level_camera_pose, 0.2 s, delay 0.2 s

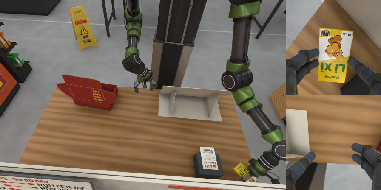R 29 794 648, 0 100 0, -100 0 -8, 70, tips 0 -44 146, 12 43 146, -12 43 147. L 538 882 181, 4 100 -4, -83 1 -56, 53, tips 0 35 145, 12 -34 147, -12 -34 146. Base. Camera 955, 2 80 61, 100 -2 0
R507698412500600500400500492070t500500500i500500500m500500500 L635720295504600496417501444053t500500500i500500500m500500500 B500500500

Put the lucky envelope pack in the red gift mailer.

R507698412500600500400500492071t500499500 L635720295504600497417501444038t500487497i500511498m500511498
